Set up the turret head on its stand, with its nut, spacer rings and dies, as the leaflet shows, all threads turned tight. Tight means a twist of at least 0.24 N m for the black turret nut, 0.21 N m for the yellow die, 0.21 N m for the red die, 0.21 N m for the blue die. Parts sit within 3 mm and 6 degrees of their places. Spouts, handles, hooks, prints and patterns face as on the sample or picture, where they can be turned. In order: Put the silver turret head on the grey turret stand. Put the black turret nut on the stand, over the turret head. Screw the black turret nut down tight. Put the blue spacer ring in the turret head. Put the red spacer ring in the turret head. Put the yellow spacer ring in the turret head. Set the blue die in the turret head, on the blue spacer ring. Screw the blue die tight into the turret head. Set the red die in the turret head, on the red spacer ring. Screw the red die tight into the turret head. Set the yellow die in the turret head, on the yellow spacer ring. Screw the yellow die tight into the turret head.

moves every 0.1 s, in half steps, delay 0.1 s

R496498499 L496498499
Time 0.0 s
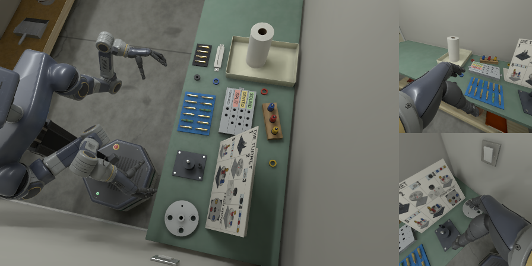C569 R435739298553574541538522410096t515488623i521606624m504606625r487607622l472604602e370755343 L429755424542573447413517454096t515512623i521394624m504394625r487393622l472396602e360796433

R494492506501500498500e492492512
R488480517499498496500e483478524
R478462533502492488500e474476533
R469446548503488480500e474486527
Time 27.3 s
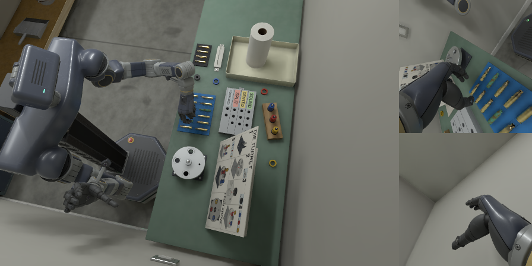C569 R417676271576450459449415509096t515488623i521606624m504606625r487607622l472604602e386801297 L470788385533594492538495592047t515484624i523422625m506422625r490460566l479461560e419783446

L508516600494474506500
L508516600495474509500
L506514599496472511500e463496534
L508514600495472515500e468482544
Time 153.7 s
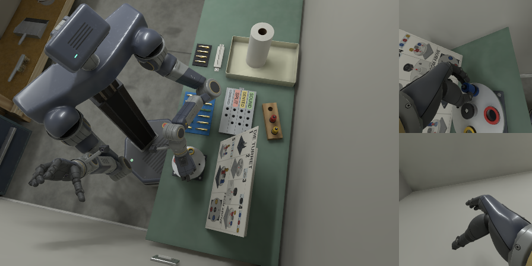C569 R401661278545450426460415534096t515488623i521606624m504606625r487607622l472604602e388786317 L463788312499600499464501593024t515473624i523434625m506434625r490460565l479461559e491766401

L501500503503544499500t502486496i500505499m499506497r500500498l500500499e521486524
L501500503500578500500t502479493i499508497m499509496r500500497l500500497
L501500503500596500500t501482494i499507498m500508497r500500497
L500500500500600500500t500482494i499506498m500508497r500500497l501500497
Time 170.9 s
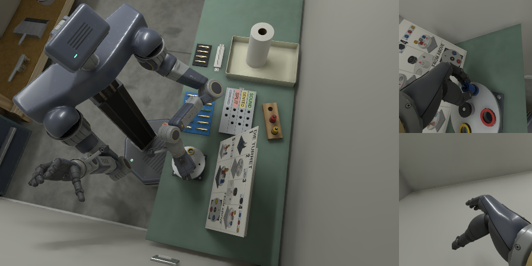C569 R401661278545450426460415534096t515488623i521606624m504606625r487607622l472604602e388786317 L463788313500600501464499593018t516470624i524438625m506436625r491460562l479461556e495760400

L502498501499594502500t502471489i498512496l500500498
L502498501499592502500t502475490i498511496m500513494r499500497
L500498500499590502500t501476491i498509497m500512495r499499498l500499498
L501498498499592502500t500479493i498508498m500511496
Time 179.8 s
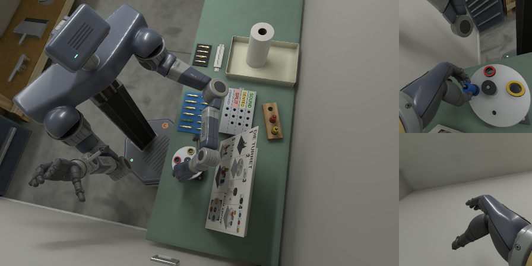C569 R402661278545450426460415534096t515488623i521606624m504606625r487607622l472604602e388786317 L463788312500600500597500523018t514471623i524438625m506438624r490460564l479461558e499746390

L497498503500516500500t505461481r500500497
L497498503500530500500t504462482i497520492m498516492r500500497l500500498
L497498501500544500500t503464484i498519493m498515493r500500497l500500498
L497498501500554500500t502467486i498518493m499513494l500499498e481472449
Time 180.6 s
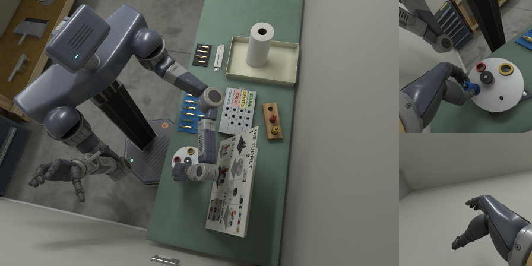C569 R401662278545450426460415534096t515488623i521606624m504606625r487607622l472604602e388786317 L463788312500600500596500471016t524469624i523436626m505441624r491459558l479460552e493740376

Lt488475490i499516494l500499499
L497498503498506499500t487475490m500504498r500498499l500499499
Lt487473489i498518494m501505498
hold
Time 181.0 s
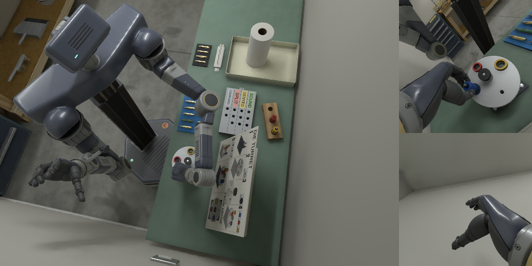C569 R402661278545450426460415534096t515488623i521606624m504606625r487607622l472604602e388786317 L463788312500600500591500458016t523470624i524436626m505441624r490458557l478459551e491739372

L497498501500500500500t495482494i498511496m501504498
L497498503500496500500t498496499i500503499m500501499
L497498503500492500500t500501500i500499500m499499500r500501500
L497498501500488500500t500502500i500498500m499497500
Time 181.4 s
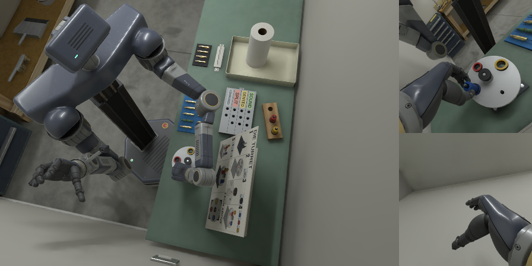C569 R401661278545450426460415534096t515488623i521606624m504606625r487607622l472604602e388786317 L463788312500600500592500460018t523471624i525435626m505441624r490457556l478458551e491739372

L497498501500486500500t500502500i500496500m500496500
L497494501500488500500t499504500i500495500m500493501r500500501l500501501e508496509
L499490502500490500500t495504500m501493501r500502503
L501482503500484500500t492504500i499498500m501494501r500501506l501502505
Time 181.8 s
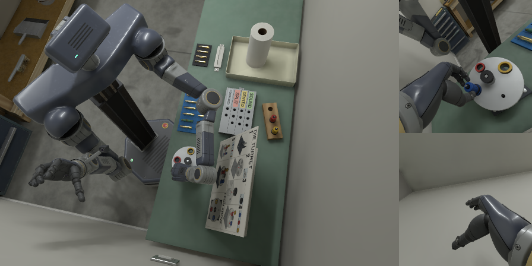C569 R401661278545450426460415534096t515488623i521606624m504606625r487607622l472604602e388786317 L463787311500600500595500469028t522476624i525430626m505435624r490458557l478459551e492739374

L499472504500478500500t494501500r500501504l501501504
L499466504500474500500r500500503l501502504
L501464503500474500500t499499500r500500502l500501504
L499472502500478500500m501499500r500500502l500500504
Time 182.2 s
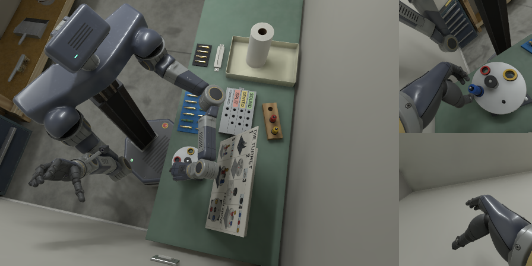C569 R401661278545450426460415534096t515488623i521606624m504606625r487607622l472604602e388786317 L463781312500600500599500486033t516477624i524429626m506431625r490460562l479461556e495739378

L499482502500486500500r500500502
L499492502500494500500r500500502
Lr500500502
hold
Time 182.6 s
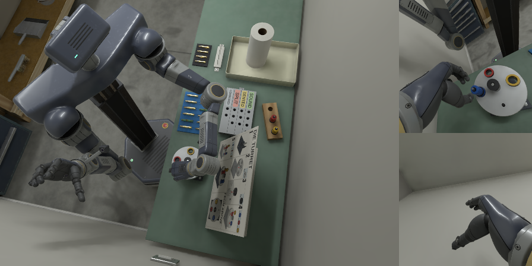C569 R401661278545450426460415534096t515488623i521606624m504606625r487607622l472604602e388786317 L463778311500600500600500495033t515477624i524429626m507430625r490460565l479461559e497738381

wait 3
L501500504
L500500506
hold
hold
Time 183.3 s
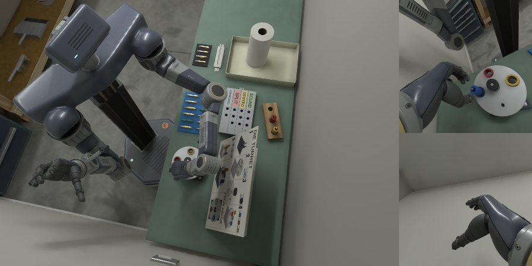C569 R401661278545450426460415534096t515488623i521606624m504606625r487607622l472604602e388786317 L463778312500600500600500495033t515477624i524429626m507430625r490460566l479461559e497739381

L508488509499496497500t500502500i500498500m500498500
L518474521495492496500t500504500i500496500m500496500e520488528
L535468540490484492500i500497500e534490556
L551468555487476489500e539498583
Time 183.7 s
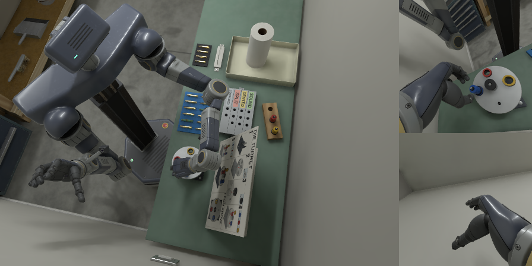C569 R401661277545450426460415534096t515488623i521606624m504606625r487607622l472604602e388786317 L466774315502600498600498499038t515479624i524427626m507427625r490460566l479461559e499738384

L562470566485470488500e536504599
L566474571485468488500e528508609
L566478571485468488500e517512611
L568480572484468490500e506514612
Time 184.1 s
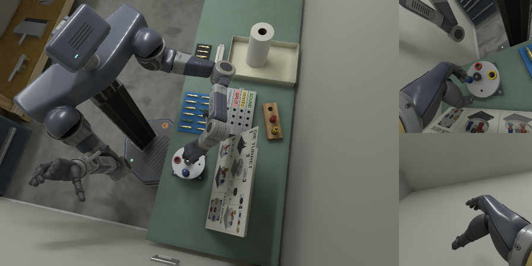C569 R402661278545450426460415534096t515488623i521606624m504606625r487607622l472604602e388786317 L480768329513598488597490523040t515481624i524426626m507426625r490460566l479461559e507738406

L570480573484466492500e496516611
L573480576485466495500e485520605
L575480577484468497500e477520598
L576480575485468499500e471518590
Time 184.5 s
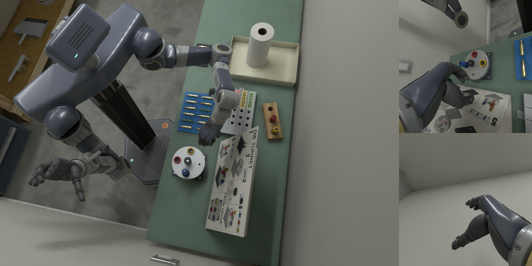C569 R402661278545450426460415534096t515488623i521606624m504606625r487607622l472604602e388786317 L497764345522595480587490548040t515481624i524426626m507426625r490460566l479461559e506742431

L577480573488466504500e468518574
L577482573490466505500e467514565
L580488570492466506500e471510554
L585494565495466509500e478506539
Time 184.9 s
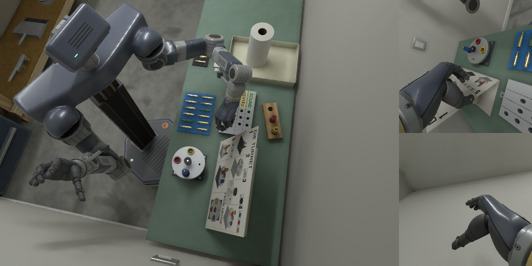C569 R402661278545450426460415534096t515488623i521606624m504606625r487607622l472604602e388786317 L515760361525594477572498570040t515481624i524426626m507426625r490460566l479461559e498746449

L590506558496468511500e485502525
L593514551497466514500e493498514
L593526543501466515500e502494501
L592534534503466516500e510492489
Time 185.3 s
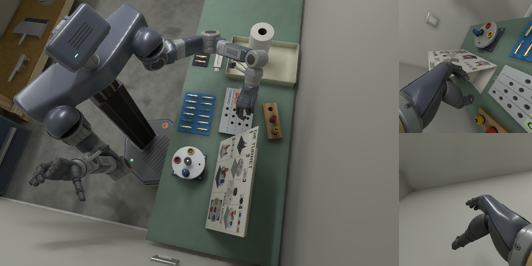C569 R402661278545450426460415534096t515488623i521606624m504606625r487607622l472604602e388786317 L535762374521596481551506586040t515481624i524426626m507426625r490460566l479461559e494747455

L590544522506466515500e518490479
L586550515507468515500e523488470
L582554509509468516500e526484460
L578556508511468517500
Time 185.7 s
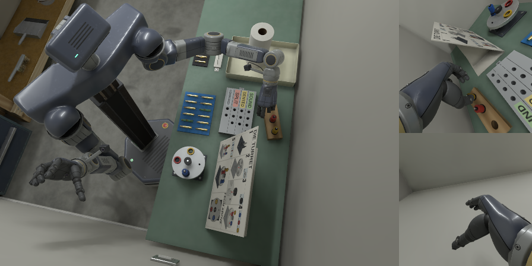C569 R402661278545450426460415534096t515488623i521606624m504606625r487607622l472604602e388786317 L555773380512599489527508596040t515481624i524426626m507426625r490460566l479461559e498745451

L570554507512470515500
L558552503511474512500
L538542500508482507500
L517530500505488504500
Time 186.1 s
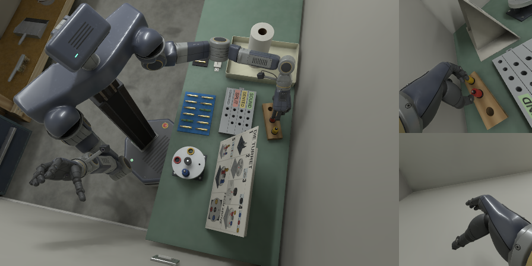C569 R402661278545450426460415534096t515488623i521606624m504606625r487607622l472604602e388786317 L570785382501600498505502600040t515481624i524426626m507426625r490460566l479461559e504741440

L504514499
hold
hold
hold
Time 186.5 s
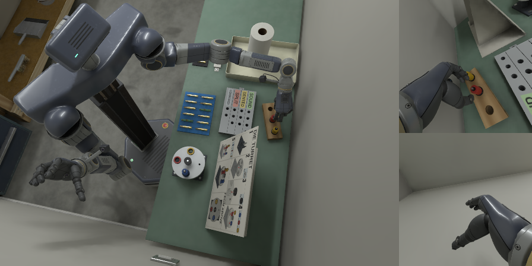C569 R402661278545450426460415534096t515488623i521606624m504606625r487607622l472604602e388786317 L571788382500600500502500600040t515481624i524426626m507426625r490460566l479461559e505741437

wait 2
L496498499
L494496498
hold
L496498499
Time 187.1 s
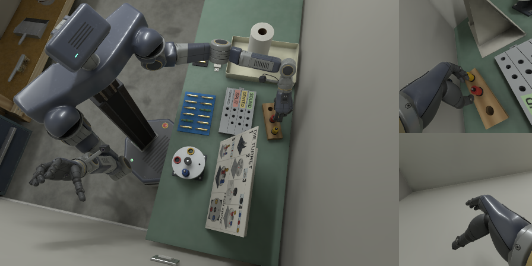C569 R402661278545450426460415534096t515488623i521606624m504606625r487607622l472604602e388786317 L571788382500600500502500600040t515481624i524426626m507426625r490460566l479461559e505741437

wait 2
L498510499t500497500i500502500m500501500
L497522501t501488498i500506499m499505499r500500499l500500499
L497536501t500496500i500503500m500502500r500500501l501500500
L496542499t500489498i499506499m500506499r500500498l500500498
